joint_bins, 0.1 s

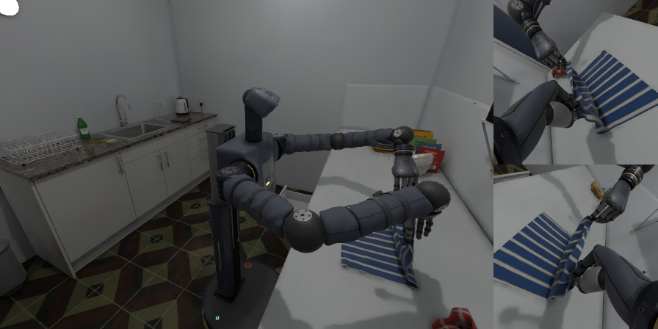R joints 95 34 -84 72 116 -71 -53, 620 -110 1043, 14 0 -99, 4 100 1, 0, tips 13 40 124, 20 45 124, 5 51 126, -12 47 122, -28 49 109. L joints 89 35 -68 73 107 -81 -51, 612 133 1066, 14 0 -99, -3 100 0, 0, tips 15 -42 124, 23 -53 126, 3 -47 125, -12 -47 122, -28 -49 109. Torso joints 651. Base. Camera 417 -806 1525, -41 82 -41, 90 44 -1

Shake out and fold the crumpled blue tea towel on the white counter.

126 131 128 134 128 129 131 0 128 128 128 128 128 128 128 128 128 128 128 128 128 128 128 125 132 128 137 128 129 133 0 128 128 128 128 128 128 128 128 128 128 128 128 128 128 128 128 128 128 128
